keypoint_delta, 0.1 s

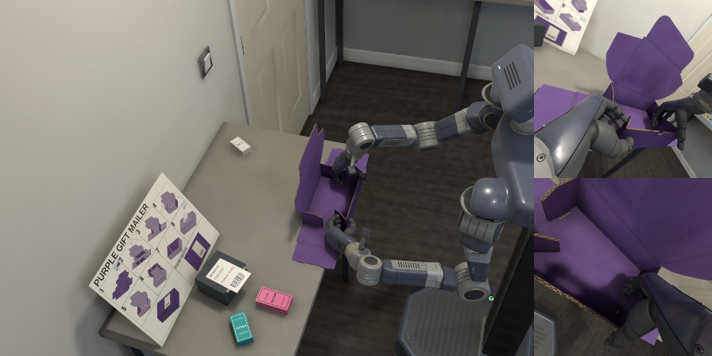R 153 1474 1309, 38 92 2, -87 36 33, 86, tips 14 -10 124, 20 89 125, 6 93 125, -14 88 122, -28 91 108. L 110 1457 1126, 27 32 91, 96 2 -29, 25, tips 15 -27 124, 21 -69 125, 4 -65 125, -13 -62 122, -28 -63 109. Base. Camera 2377, -7 74 67, 100 9 0

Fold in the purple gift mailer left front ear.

R498512501503495502513498498t501504501i501504500m498501500r502501500l500500500 L504502507500494501509494500t501496499i500501500m500499500r500499500l500498500
